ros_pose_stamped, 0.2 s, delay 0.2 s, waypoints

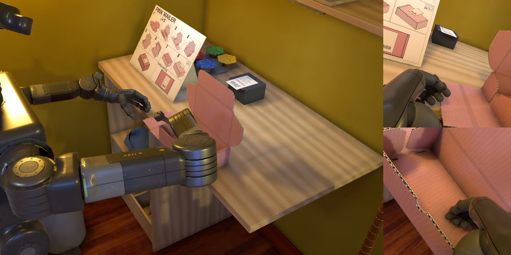R 520 -11 923, -14 -3 -99, 92 36 -14, 79, tips 15 -1 124, 21 94 125, 4 93 125, -13 95 122, -28 96 107. L 507 317 942, 22 -85 -48, -97 -20 -10, 60, tips 15 -9 125, 21 -84 126, 4 -84 125, -12 -85 122, -27 -87 109. Base. Camera -66 -849 1797, 47 67 -58, 83 -55 4
right_pose: {position: {x: 0.5203, y: -0.0111, z: 0.9234}, orientation: {x: -0.565, y: -0.822, z: 0.051, w: 0.051}}
right_gripper: {position: 0.0790}
right_thumb: {thumb_x: 0.0152, thumb_y: -0.0007, thumb_z: 0.1243}
right_index: {index_x: 0.0212, index_y: 0.0939, index_z: 0.1250}
right_middle: {middle_x: 0.0038, middle_y: 0.0928, middle_z: 0.1246}
right_ring: {ring_x: -0.0129, ring_y: 0.0949, ring_z: 0.1219}
right_little: {little_x: -0.0281, little_y: 0.0958, little_z: 0.1067}
left_pose: {position: {x: 0.5069, y: 0.3167, z: 0.9417}, orientation: {x: 0.650, y: -0.563, z: 0.421, w: 0.288}}
left_gripper: {position: 0.0597}
left_thumb: {thumb_x: 0.0147, thumb_y: -0.0093, thumb_z: 0.1247}
left_index: {index_x: 0.0208, index_y: -0.0842, index_z: 0.1257}
left_middle: {middle_x: 0.0038, middle_y: -0.0839, middle_z: 0.1253}
left_ring: {ring_x: -0.0125, ring_y: -0.0849, ring_z: 0.1215}
left_little: {little_x: -0.0272, little_y: -0.0870, little_z: 0.1094}
base: {forward: 0.0000, left: 0.0000, turn_left: 0.000}

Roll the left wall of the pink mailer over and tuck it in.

right_pose: {position: {x: 0.5145, y: -0.0136, z: 0.9072}, orientation: {x: -0.569, y: -0.816, z: 0.072, w: 0.070}}
right_gripper: {position: 0.0861}
right_thumb: {thumb_x: 0.0150, thumb_y: -0.0002, thumb_z: 0.1243}
right_index: {index_x: 0.0206, index_y: 0.0938, index_z: 0.1257}
right_middle: {middle_x: 0.0057, middle_y: 0.1095, middle_z: 0.1257}
right_ring: {ring_x: -0.0129, ring_y: 0.0956, ring_z: 0.1219}
right_little: {little_x: -0.0280, little_y: 0.0964, little_z: 0.1063}
left_pose: {position: {x: 0.4902, y: 0.3278, z: 0.9117}, orientation: {x: 0.632, y: -0.511, z: 0.487, w: 0.321}}
left_gripper: {position: 0.0586}
left_thumb: {thumb_x: 0.0148, thumb_y: -0.0094, thumb_z: 0.1247}
left_index: {index_x: 0.0208, index_y: -0.0845, index_z: 0.1259}
left_middle: {middle_x: 0.0038, middle_y: -0.0834, middle_z: 0.1258}
left_little: {little_x: -0.0271, little_y: -0.0870, little_z: 0.1094}
base: {forward: -0.0006, left: -0.0002, turn_left: 0.001}
